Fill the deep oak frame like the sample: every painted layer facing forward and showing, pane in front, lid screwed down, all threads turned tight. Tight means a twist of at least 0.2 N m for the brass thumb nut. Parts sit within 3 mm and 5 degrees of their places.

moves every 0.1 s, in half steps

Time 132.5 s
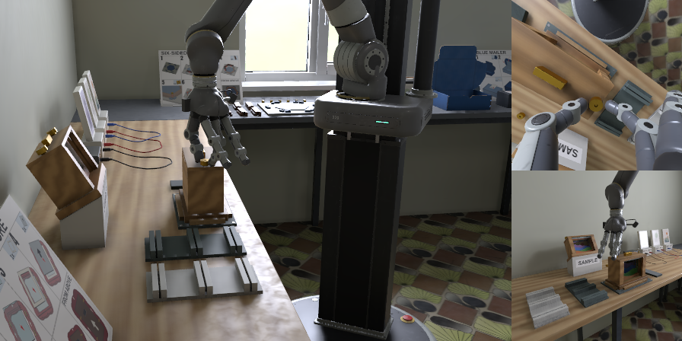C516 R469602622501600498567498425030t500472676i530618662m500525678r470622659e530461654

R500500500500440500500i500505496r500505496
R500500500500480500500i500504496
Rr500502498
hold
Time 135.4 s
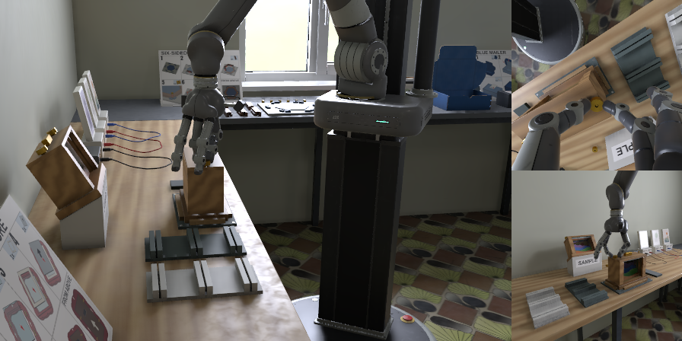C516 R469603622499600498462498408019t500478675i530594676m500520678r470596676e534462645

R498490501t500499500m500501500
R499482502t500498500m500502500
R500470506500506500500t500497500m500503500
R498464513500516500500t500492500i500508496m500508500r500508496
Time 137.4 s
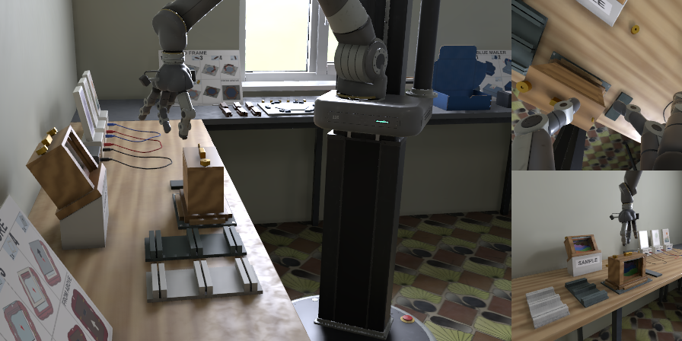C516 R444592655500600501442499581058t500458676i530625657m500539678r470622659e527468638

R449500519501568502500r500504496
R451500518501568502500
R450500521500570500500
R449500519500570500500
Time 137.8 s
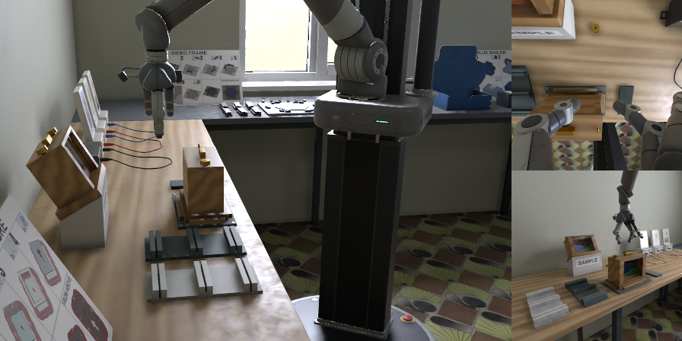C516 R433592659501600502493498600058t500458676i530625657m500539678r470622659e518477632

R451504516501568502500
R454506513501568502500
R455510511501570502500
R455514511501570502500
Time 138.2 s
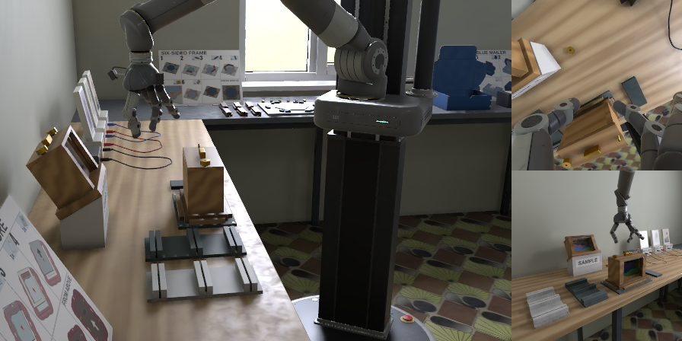C516 R423594662501600502545497589058t500458676i530625657m500539678r470622659e509489627

R452518507500564500500
R449526502498554501500
R440546492499532502500
R430564482
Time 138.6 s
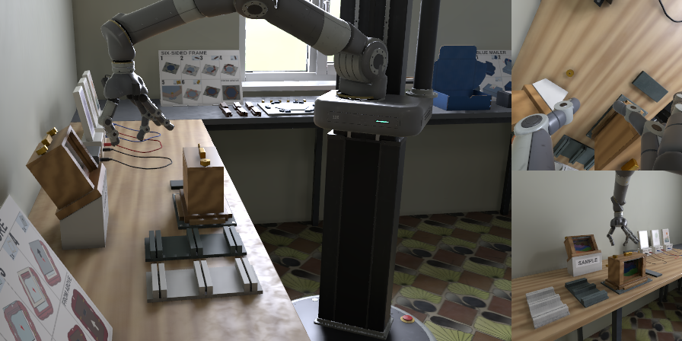C516 R410602661502600501572498569058t500458676i530625657m500539678r470622659e499503627

R432576474
R441582467e459586508
R446582465e463584510
R451578466
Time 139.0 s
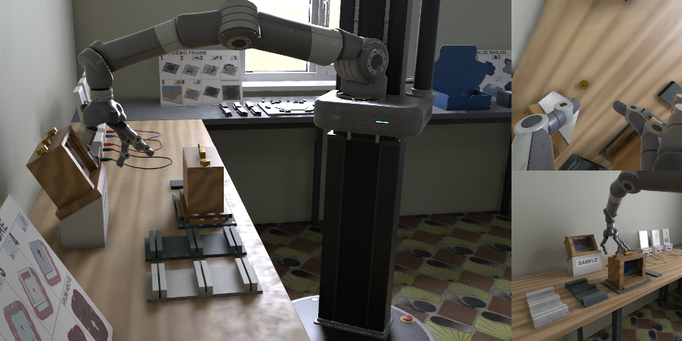C516 R397620654503600502572497569058t500458676i530625657m500539678r470622659e489522630

R461560474
R474542480
R485520490
R495506497
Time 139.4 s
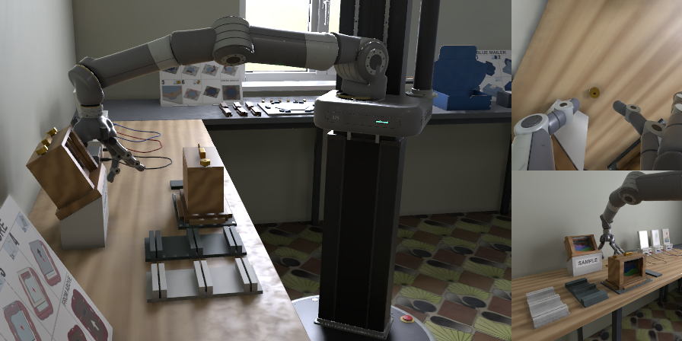C516 R392628651502600501572498570058t500458676i530625657m500539678r470622659e485532634

hold
hold
hold
hold
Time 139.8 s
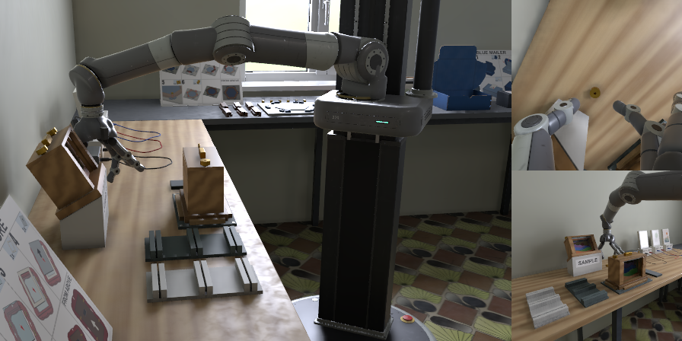C516 R392628651501600501572498570058t500458676i530625657m500539678r470622659e485532634

R500516500t500504500m500496500r500503497
R498534499t500505500m500495500
R498540499t500505500m500495500
R499534496t500505500m500495500
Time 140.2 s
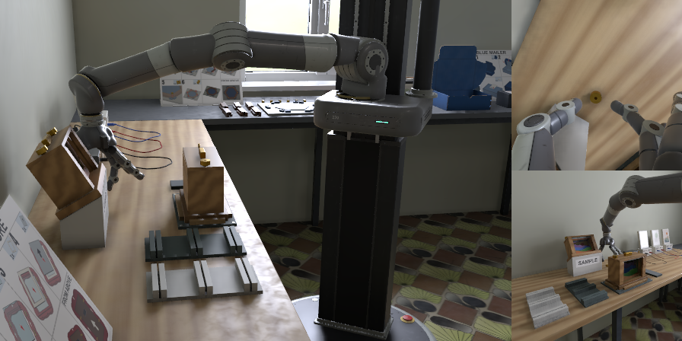C516 R392634651502600501572498570049t500463676i530625657m500535678r470621660e484535634

R501530498t500505500m500495500
R500528500t500505500m500495500
R498526501t500505500m500495500
R500524500t500505500m500495500
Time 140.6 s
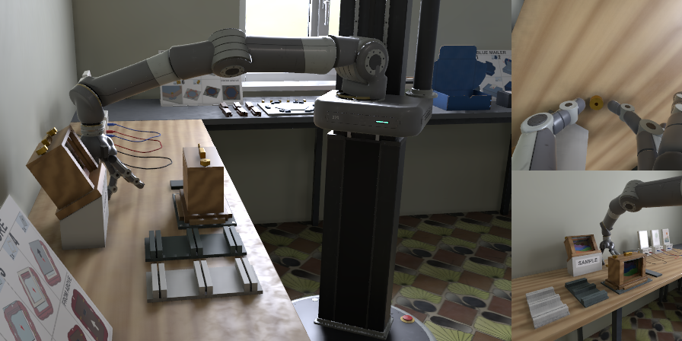C516 R392641650502600501571498570037t500468676i530625657m500529678r470621660e483539635

R500514500t500505500m500495500
R500504500t500505500m500495500
Rt500505500m500495500
Rt500505500m500495500
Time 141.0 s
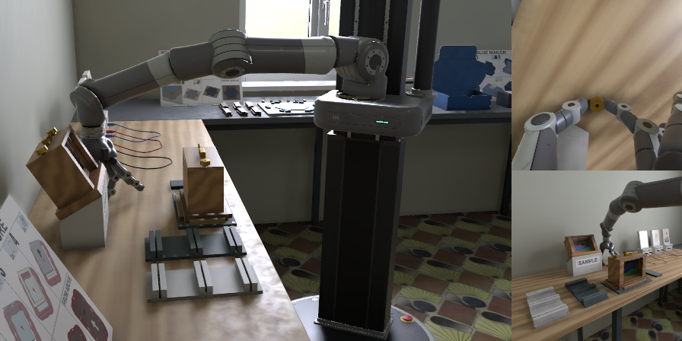C516 R392641650501600501571499570027t500473676i530625657m500523678r470621660e483540635

Rt500505500m500495500
R501502504t500505500m500495500
Rt500505500m500495500
Rt500503499i500499501m500496498r500503497
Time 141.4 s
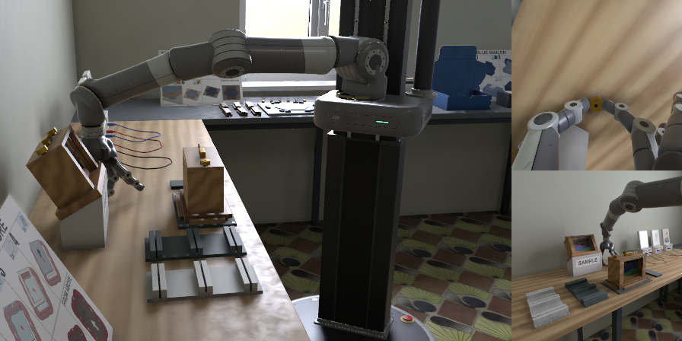C516 R392641650501600501571499570021t500475676i530625657m500520679r470621660e483540635

Rt500507497i500495504m500489495r500500499
Rt500511496i500493506m500483493r500496503
Rt500512496i500493506r500494505
Ri500492506m500483494r500495504
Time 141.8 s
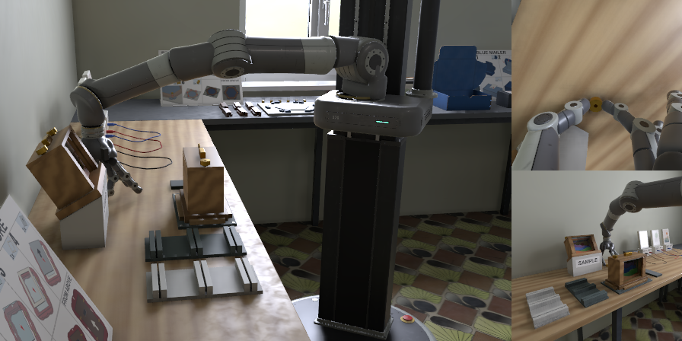C516 R392642650501600501571499570019t500476676i530618663m500518678r470613667e483540635

Ri500492506r500496503
R502502499i500492506r500496502
Ri500492505r500497502
R502488501i500492505r500498501
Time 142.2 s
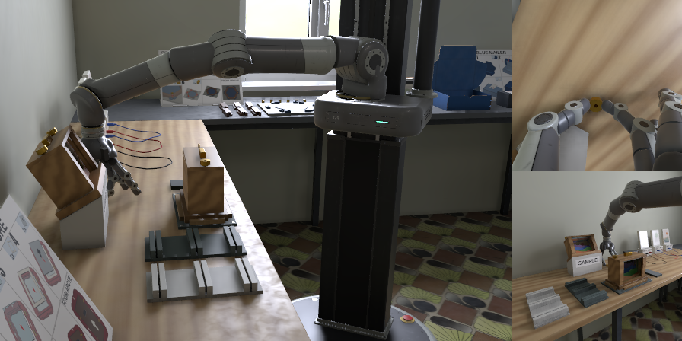C516 R392641650501600501572499570019t500476676i530607670m500518678r470609670e483540635

R505464503i500494504r500495503
R510444505502486499500i500493504r500495503
R520440511502466499500i500496502m500483493r500495503
R529440515499448498500
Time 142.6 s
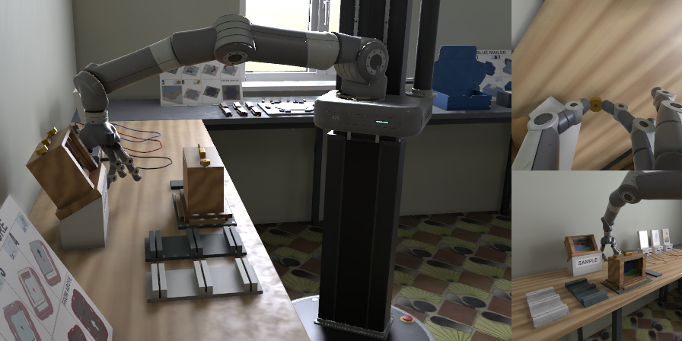C516 R395630652501600502558498581019t500476676i530600674m500518678r470604673e486531633

R535438521499438498500i500498501r500497501
R540436524500432500500
R542434523502430499500i500497501r500498501
R543436525501432498500r500496502e530424504
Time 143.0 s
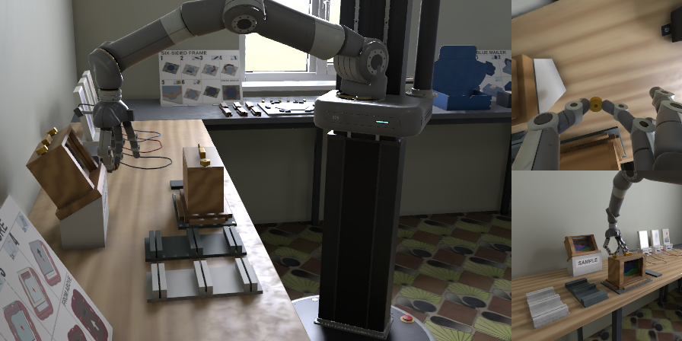C516 R402618657499600502516498599019t500476676i530598675m500518678r470601674e492512632

R541436526501432498500
R541436526501432498500i500497501
R542438523501432498500
R542442523501432498500r500498501
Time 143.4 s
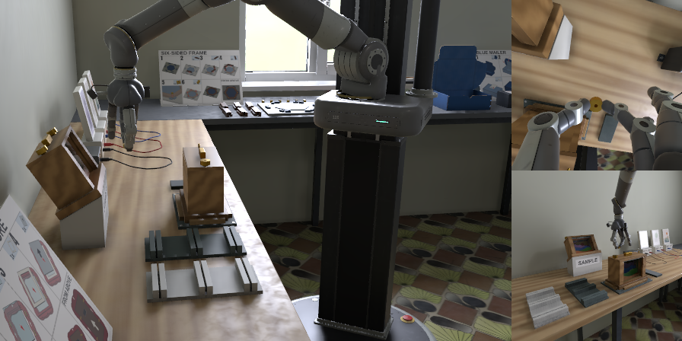C516 R412604662499600502464498593018t500476676i530595676m500518678r470597675e499495636

R545446518499432498500
R551452517499432498500
R556460515502432499500
R559468510502432499500
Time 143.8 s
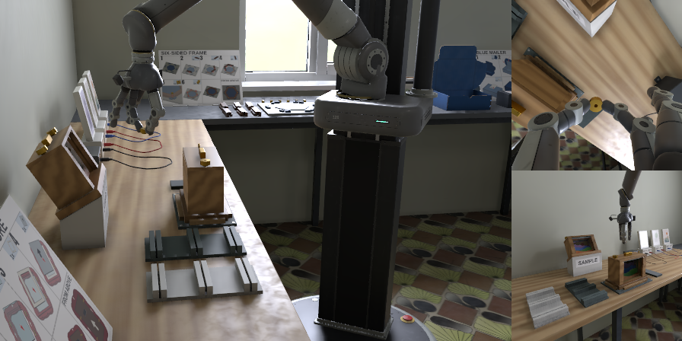C516 R424593666497600501418497557018t500476676i530595676m500518678r470596676e509479643

R562474505501432498500
R568482504501434498500
R571488501499432498500
R574492498499432498500
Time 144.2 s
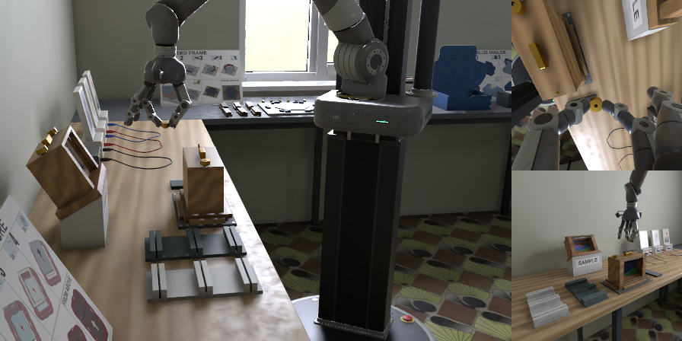C516 R439589667497600500400497507018t500476676i530595676m500518678r470596676e521467650

R576496497501434498500
R577500495501434498500
R575500493499436498500
R561500495499448498500
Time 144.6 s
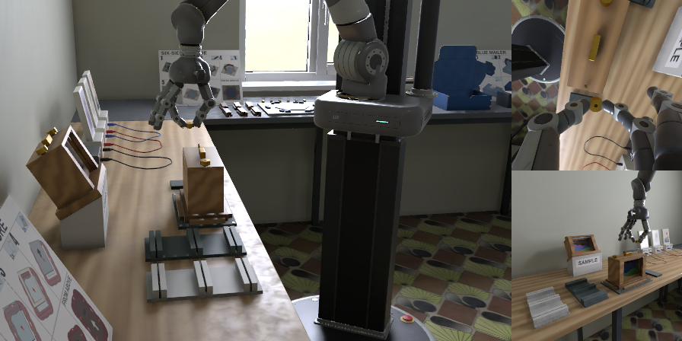C516 R456589666497600499409497458018t500476676i530595676m500518678r470596676e533458658

R545500498501460498500
R527500499501476498500
hold
hold
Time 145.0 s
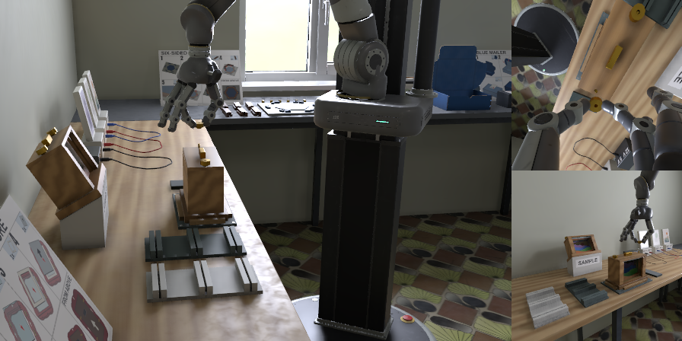C516 R461589665498600499416498445018t500476676i530595676m500518678r470596676e538456661

hold
hold
hold
hold
R500522500
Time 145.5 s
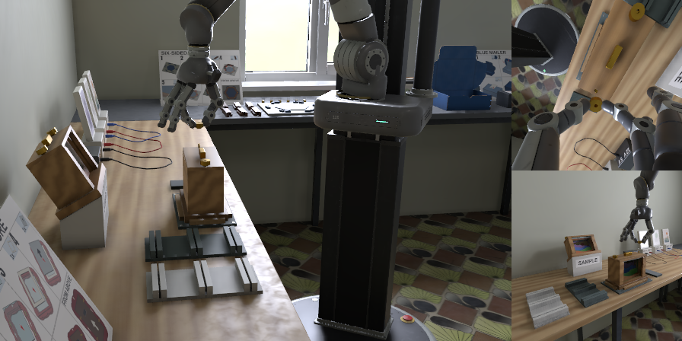C516 R461589666499600499416498446018t500476676i530595676m500518678r470596676e538456660

R499544498
R499548498
R502538499
R502526499
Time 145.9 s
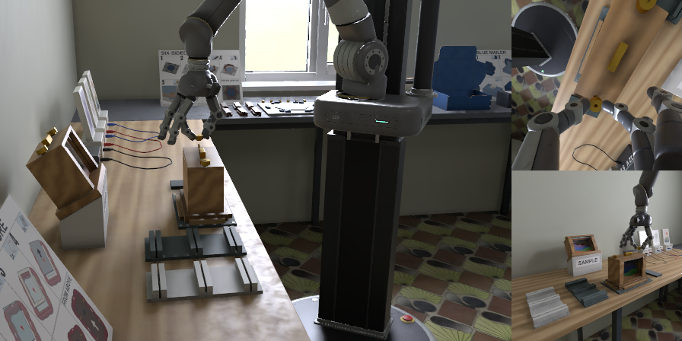C516 R461598665499600499416499446018t500476676i530595676m500518678r470596676e531459658

R500518500
R500514500
R501514502
hold
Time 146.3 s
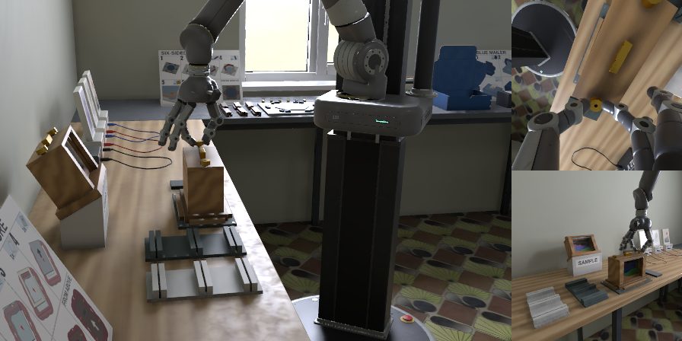C516 R461602665499600499416498446018t500477676i530595676m500519678r470596676e529461657

R501504502
hold
hold
R501502502500524500500
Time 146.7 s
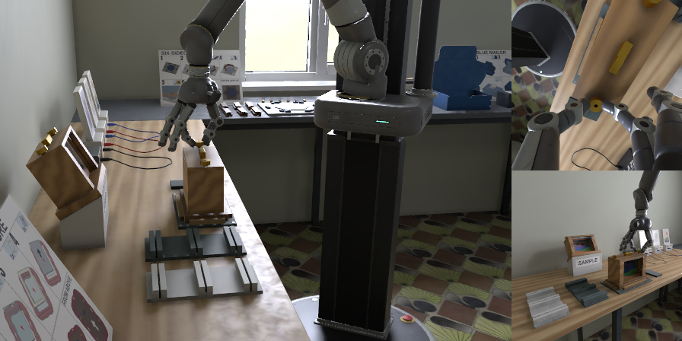C516 R461602665498600499415498448018t500477676i530595676m500518678r470596676e529461657

R501502504500552500500
R501502504500572500500
R501502504500586500500
R501502504500598500500
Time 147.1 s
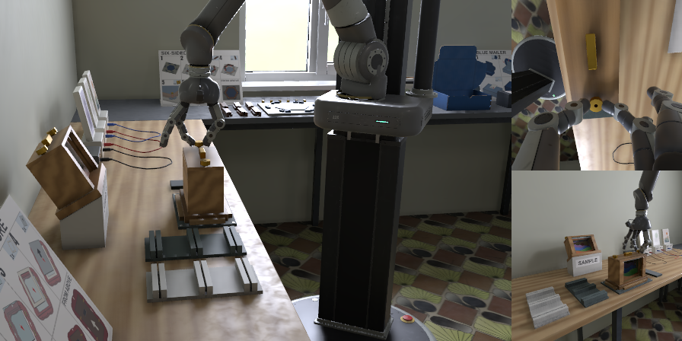C516 R461602665498600500400498503018t500477676i530595676m500518678r470596676e529461653

R501502504500606500500
R503502503500610500500e502518449
R503502503500610500500
R503502503502610499500
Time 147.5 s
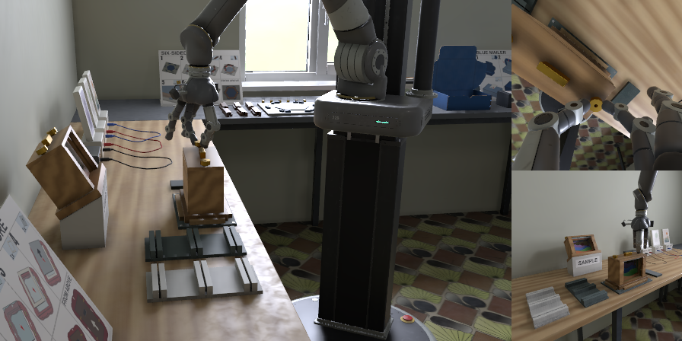C516 R461602665498600501435498576018t500477676i530595676m500518678r470596676e530464643

R503502503501608498500
R502502501499608498500
R504502501500610500500
R504502501500610500500
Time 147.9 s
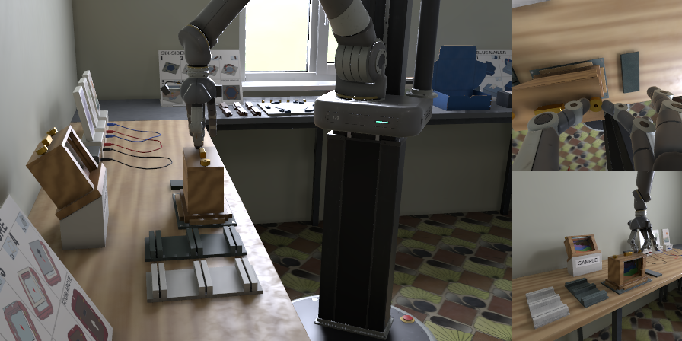C516 R461602666500600502513498599018t500476676i530595676m500518678r470596676e530470631

R504502501500608500500
R504502499502608499500
R504502499502610499500
R502502499500610500500
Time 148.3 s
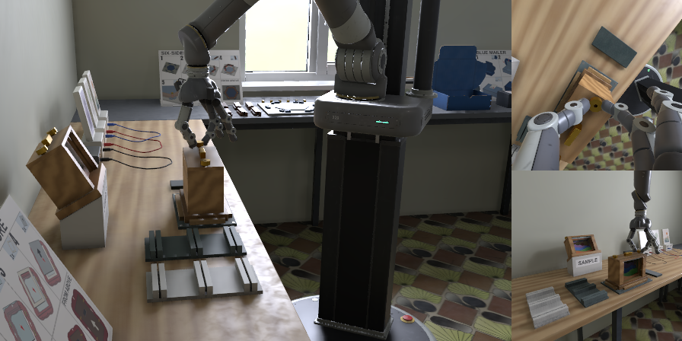C516 R462602665501600501582498557018t500476676i530595676m500518677r470596676e530480617

R502502499499602498500
R502502499499562498500
R502502499500522500500
hold
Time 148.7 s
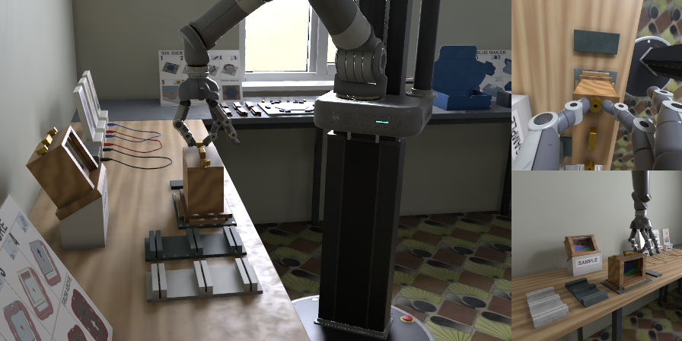C516 R462602665502600500598498522018t500476676i530595676m500518677r470596676e529487610

hold
R500500500500496500500t500509497m500488496
R501500502500492500500t500503499m500496499
R501498502500476500500t500499500m500501500
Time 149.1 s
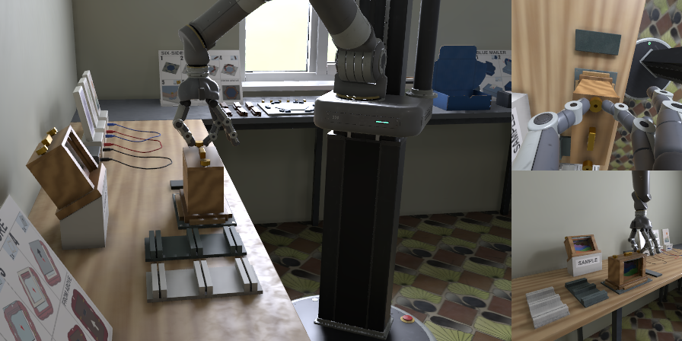C516 R462602665502600500596498527020t500476676i530595676m500519678r470596676e529487611

R500498500500454500500t500498500m500502500
R501498502500432500500t500497500m500503500
R500498500500416500500t500497500m500503500
R500498500500404500500t500497500
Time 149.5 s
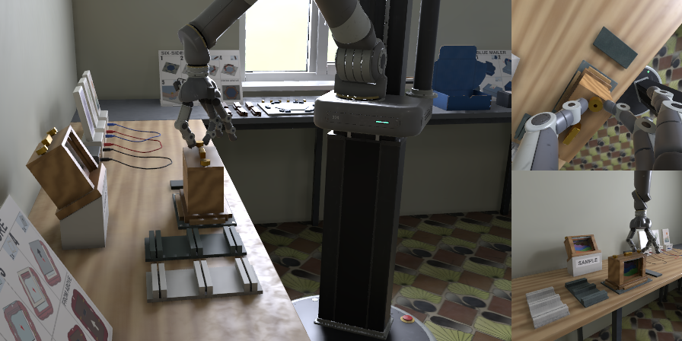C516 R461602666501600501567498574027t500472676i530595676m500522678r470596676e530479618

R500498500500396500500
R500498500500392500500t500501500i500514493m500503500r500513493
R500498500500392500500t500501500i500517491r500520488
R498498501500394500500i500517490r500520487
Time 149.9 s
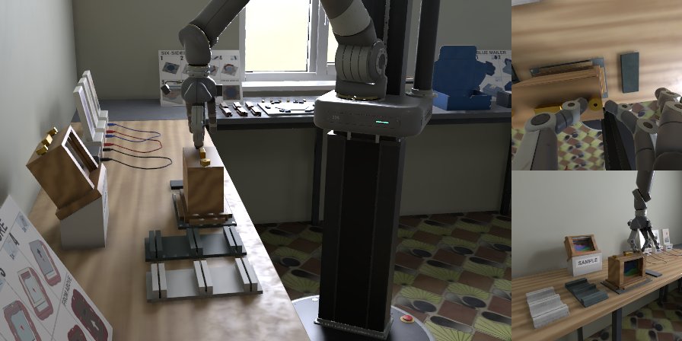C516 R461602666500600502490498599030t500472676i530608669m500525678r470610668e530470631

R498498499500394500500i500516489r500514490
R499498498500392500500i500513490r500510492
R500498500500392500500i500509492r500507494
R500500500500394500500
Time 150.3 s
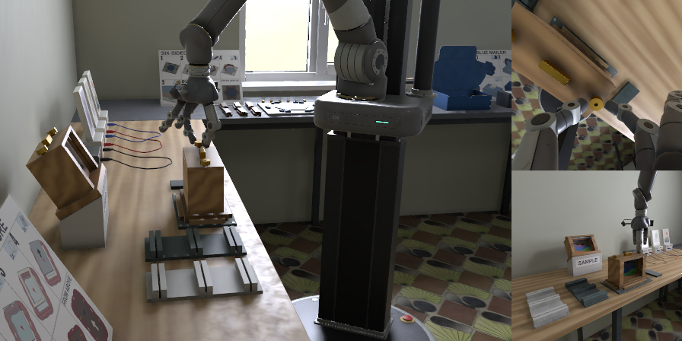C516 R461601665499600502426498567030t500472676i530621661m500525678r470622659e531464643

R500500500500394500500
R500500500500394500500i500503497r500501499
R500500500500394500500i500503497
R500500500500394500500i500503497
